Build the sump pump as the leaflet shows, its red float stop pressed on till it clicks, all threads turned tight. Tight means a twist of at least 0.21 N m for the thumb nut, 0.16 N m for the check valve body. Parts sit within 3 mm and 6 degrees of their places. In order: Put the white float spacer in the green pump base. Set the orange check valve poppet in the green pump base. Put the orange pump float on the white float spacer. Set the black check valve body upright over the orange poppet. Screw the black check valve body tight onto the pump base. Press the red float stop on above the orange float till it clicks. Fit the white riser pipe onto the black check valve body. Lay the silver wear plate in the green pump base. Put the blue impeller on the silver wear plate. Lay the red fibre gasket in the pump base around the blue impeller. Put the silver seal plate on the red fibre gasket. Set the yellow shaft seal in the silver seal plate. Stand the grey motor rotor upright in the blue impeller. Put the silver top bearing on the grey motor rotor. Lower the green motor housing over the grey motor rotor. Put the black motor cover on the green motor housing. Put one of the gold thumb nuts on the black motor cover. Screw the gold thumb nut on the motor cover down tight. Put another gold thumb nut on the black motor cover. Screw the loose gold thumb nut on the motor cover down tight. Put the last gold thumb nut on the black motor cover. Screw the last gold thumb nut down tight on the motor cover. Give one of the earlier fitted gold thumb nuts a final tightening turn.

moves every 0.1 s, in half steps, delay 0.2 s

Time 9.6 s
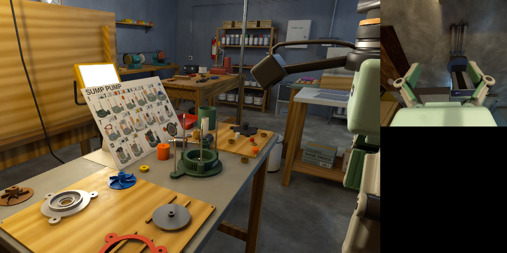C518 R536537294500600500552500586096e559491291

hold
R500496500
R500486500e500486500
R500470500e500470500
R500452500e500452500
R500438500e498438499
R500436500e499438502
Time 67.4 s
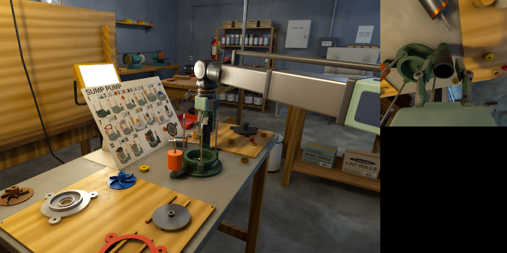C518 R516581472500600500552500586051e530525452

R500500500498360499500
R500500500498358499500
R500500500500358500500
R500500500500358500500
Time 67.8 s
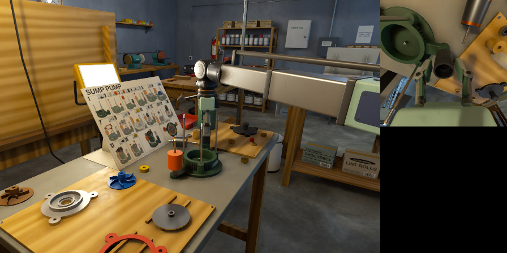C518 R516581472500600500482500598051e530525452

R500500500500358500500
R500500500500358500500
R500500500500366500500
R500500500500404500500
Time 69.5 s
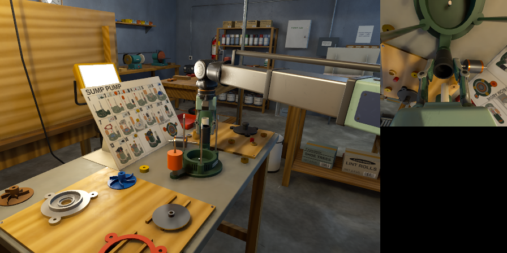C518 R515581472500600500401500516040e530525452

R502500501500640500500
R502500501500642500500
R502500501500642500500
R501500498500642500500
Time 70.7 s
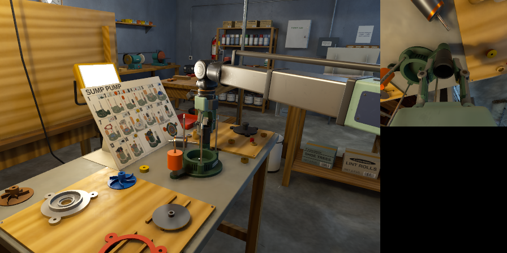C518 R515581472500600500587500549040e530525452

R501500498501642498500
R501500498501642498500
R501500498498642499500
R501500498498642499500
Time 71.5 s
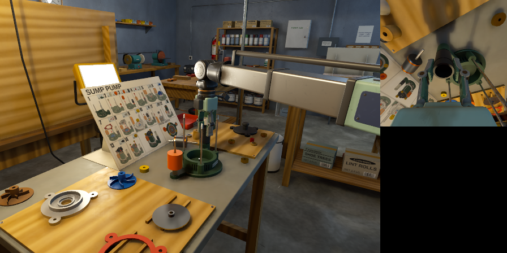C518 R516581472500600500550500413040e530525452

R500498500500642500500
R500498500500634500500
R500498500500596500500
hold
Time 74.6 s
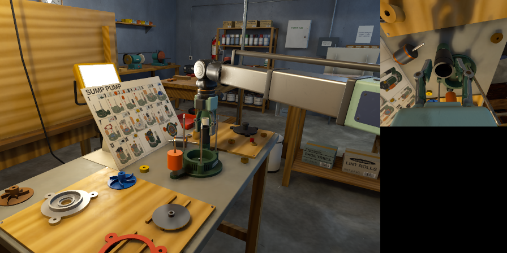C518 R515581472500600500591500458051e530525452

R500500500500360500500
R500500500500360500500
R500500500500358500500
R500500500500358500500
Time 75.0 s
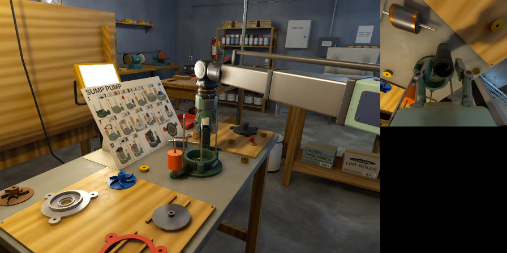C518 R516581472500600500596500529051e530525452

R500500500500358500500
R500500500500358500500
R500500500500358500500
R500500500500358500500
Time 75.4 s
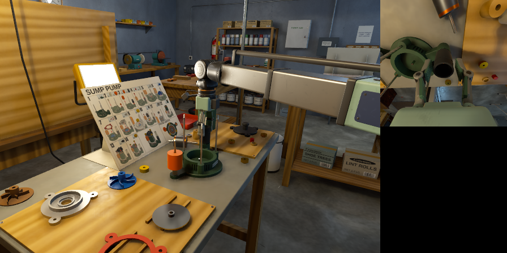C518 R516581472500600500543500591051e530525452

R500500500500358500500
R500500500500358500500
R500500500500358500500
R500500500500358500500
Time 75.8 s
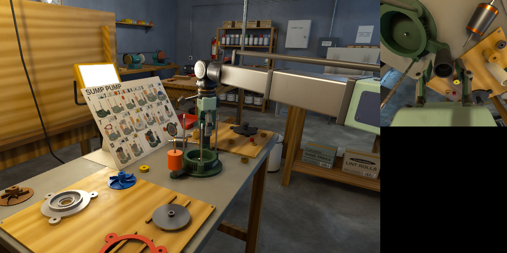C518 R516581472500600500461500592051e530525452

R500500500500358500500
R500500500500384500500
R500500500500428500500
hold
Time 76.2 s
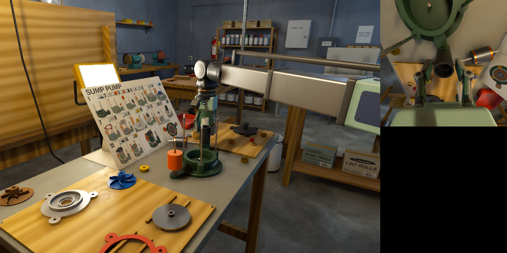C518 R516581472500600500403500523051e530525452

hold
R500500500500498500460
R500500500500500500460
R500500500500500500460
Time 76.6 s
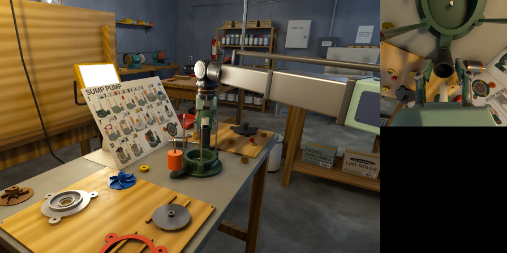C518 R516581472500600500400500502051e530525452

R500500500500500500460
R501500498500500500490
R501500498500500500490
R501500498500526500490
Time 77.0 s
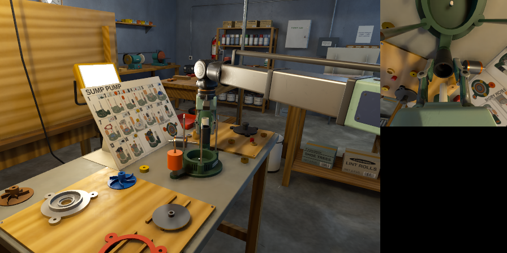C518 R515581472500600500400500502041e530525452

R500500500500570500500
R500500500500610500500
R500500500500632500500
R501500498500640500500
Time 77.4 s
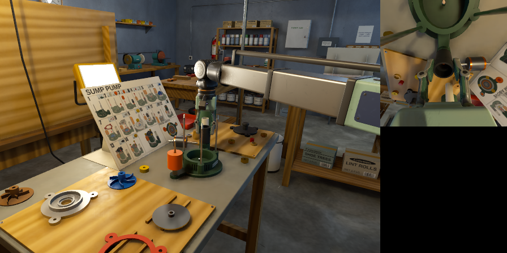C518 R515581472500600500406500533041e530525452

R501500498500642500500
R501500498500642500500
R500500500500642500500
R500500500500642500500
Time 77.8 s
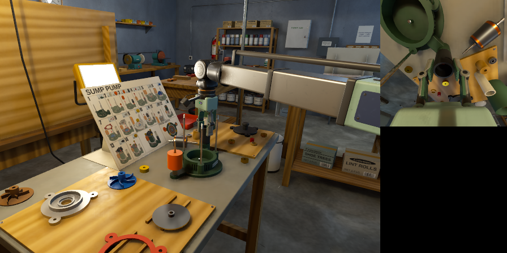C518 R515581472500600500451500587041e530525452

R500500500500642500500
R500500500501642498500
R500500500501642498500
R501500498500642500500
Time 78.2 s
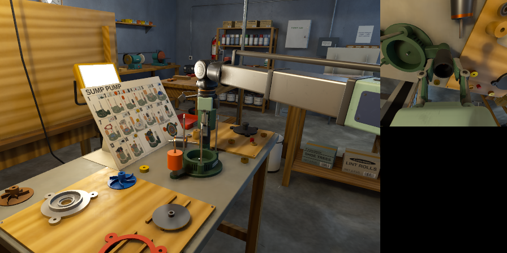C518 R515581472500600500542500591041e530525452

R501500498500642500500
R500500500501642498500
R500500500501642498500
R500500500501642498500
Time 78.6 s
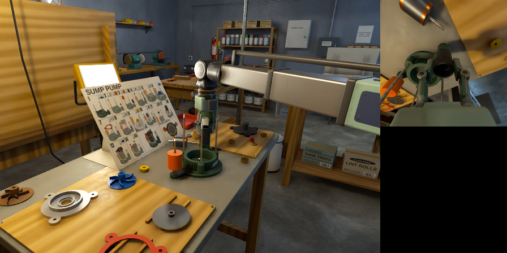C518 R515581472500600500592500540041e530525452

R500500500501642498500
R500500500501642498500
R500500500501642498500
R500500500500642500500
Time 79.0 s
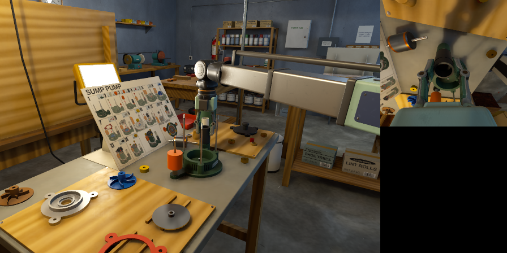C518 R515581472500600500586500449041e530525452

R500500500500642500500
R500500500500642500500
R500500500500642500500
R500500500500642500500
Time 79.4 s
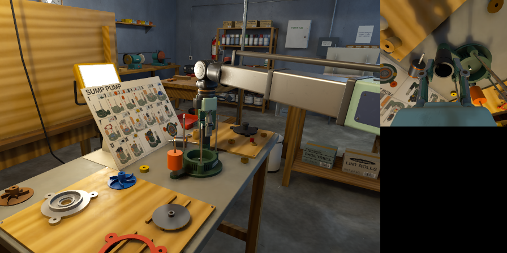C518 R515581472500600500530500405041e530525452

R501500498500642500500
R501500498500616500500
R501500498500572500500
hold
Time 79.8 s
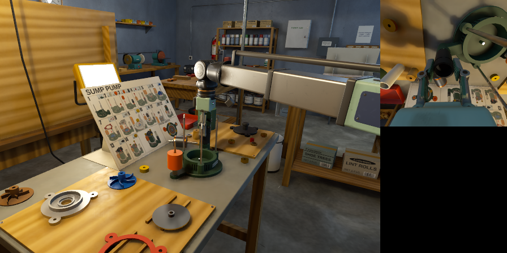C518 R515581472500600500450500413041e530525452

R500500500500510500500
hold
hold
R501500498500500500510
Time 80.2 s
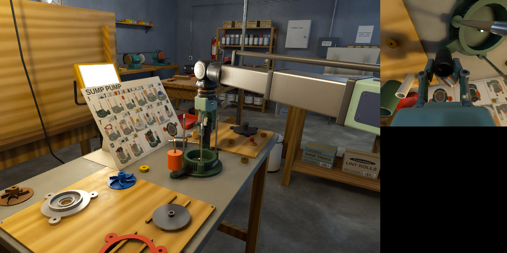C518 R515581472500600500433500426041e530525452

hold
hold
hold
hold
hold
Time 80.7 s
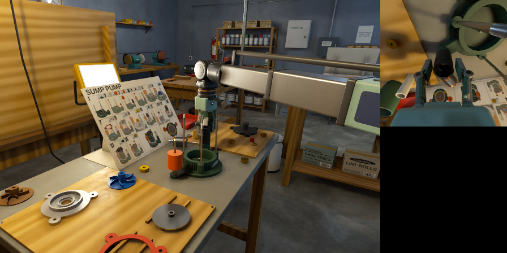C518 R516581472500600500433500426051e530525452

R499500502500492500500
R499500502500454500500
R500500500500410500500
R500500500500376500500
R500500500500364500500
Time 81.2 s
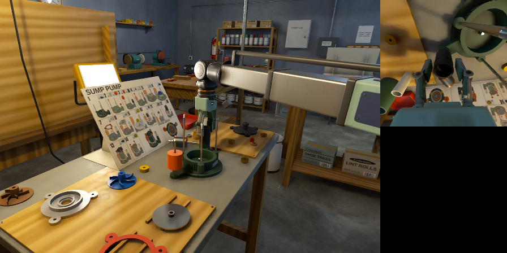C518 R515581472500600500451500413051e530525452

R500500500500360500500
R500500500498358499500
R500500500498358499500
R500500500500358500500
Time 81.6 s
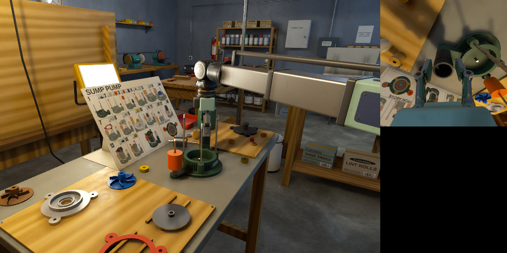C518 R516581472500600500529500404051e530525452

R500500500500358500500
R502500501500358500500
R502500501498358499500
R500500500498358499500
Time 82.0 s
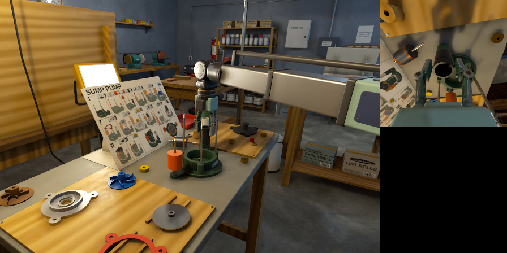C518 R516581472500600500591500458051e530525452

R500500500498358499500
R500500500499358502500
R500500500499358502500
R500500500499358502500
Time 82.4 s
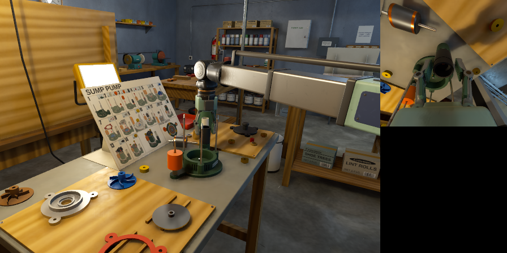C518 R516581472501600500596499529051e530525452

R500500500500358500500
R500500500500358500500
R500500500500358500500
R500500500500358500500
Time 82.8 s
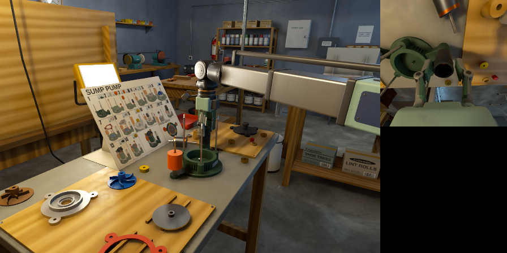C518 R516581472500600500542500591051e530525452

R500500500500360500500
R500500500500360500500
R500500500500358500500
R500500500500358500500
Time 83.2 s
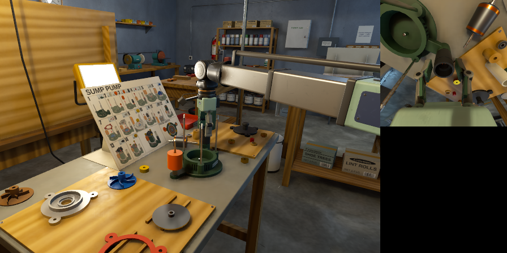C518 R516581472500600500461500592051e530525452

R500500500500358500500
R500500500500366500500
R500500500500404500500
hold
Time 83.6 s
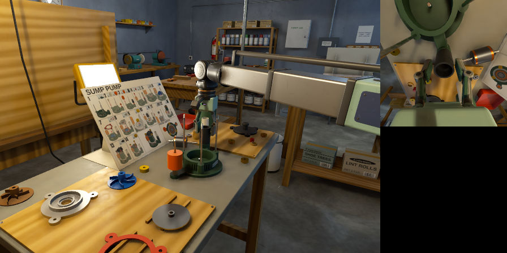C518 R516581472500600500403500524051e530525452

R500500500500482500500
R500500500500496500460
R500500500500500500460
R500500500500500500460
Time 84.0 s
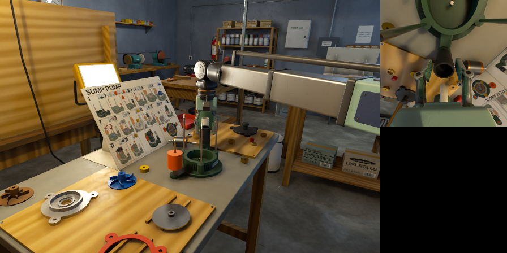C518 R516581472500600500400500502051e530525452

R500500500500500500460
R500500500500500500490
R500500500500500500490
R500500500500508500490
R500500500500546500500
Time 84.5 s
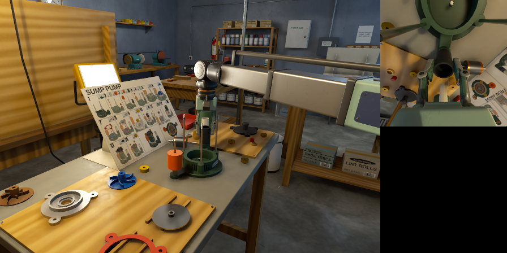C518 R515581472500600500400500502041e530525452

R500500500500590500500
R500500500500620500500
R500500500500634500500
R500500500500638500500
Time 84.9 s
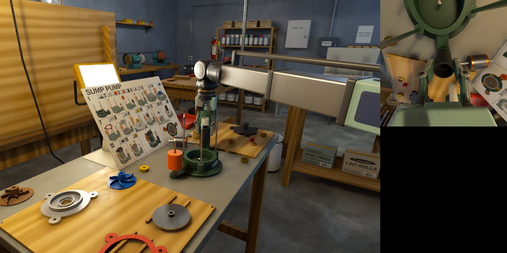C518 R515581472500600500409500542041e530525452

R502500501500638500500
R502500501500638500500
R501500498500638500500
R501500498501640498500
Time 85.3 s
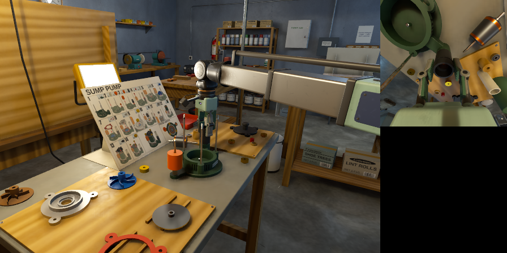C518 R515581472500600500467500594041e530525452

R501500498501636498500
R501500498500622500500
R501500498500604500500
R501500498501592498500
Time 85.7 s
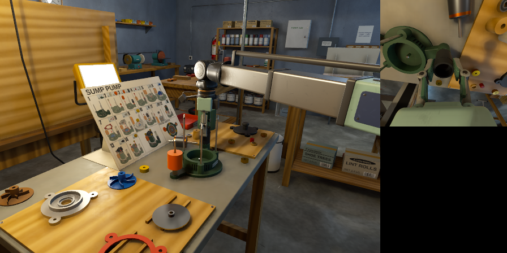C518 R515581472500600500544500590041e530525452

R501500498501582498500
R501500498501558498500
hold
hold
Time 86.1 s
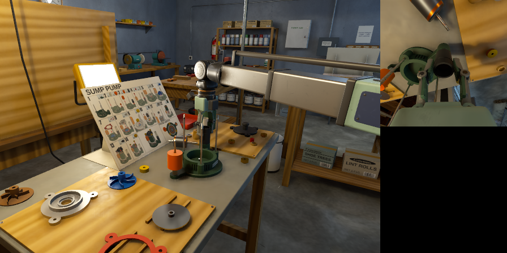C518 R515581472500600500579500562041e530525452

hold
hold
R501500498501526498500
R501500498501546498500
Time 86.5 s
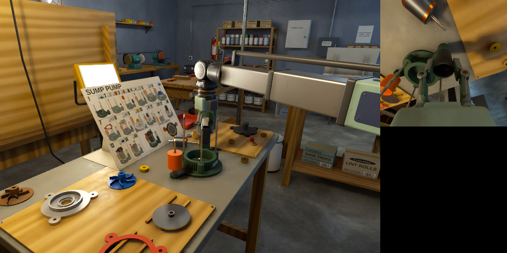C518 R515581472500600500584500555041e530525452

R501500498501544498500
hold
hold
hold
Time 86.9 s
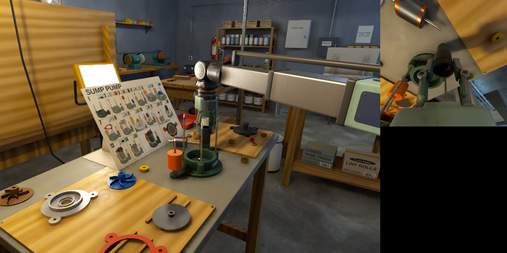C518 R515581472500600500593500537041e530525452

hold
R501498498498502499511
hold
hold
R500500500
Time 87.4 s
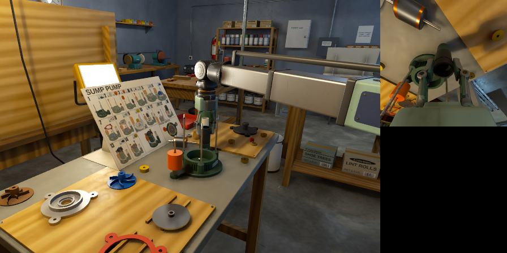C518 R515581472500600500594500535041e530525452

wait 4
R500502500
hold
hold
hold
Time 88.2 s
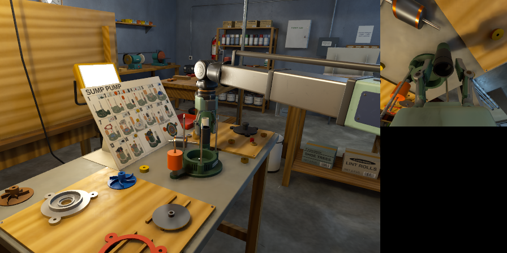C518 R516581472500600499594500535052e530525452

R500466500
R503432502
R523410513500502500500
R549418525500504500484
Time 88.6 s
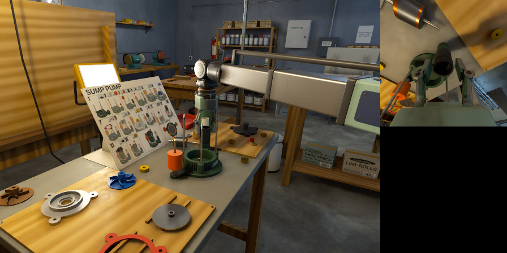C518 R516579472500600499594500535052e530524452

R578454540500506500500
R596490549500506500500
R607518554501506498500
R609530558501506498500
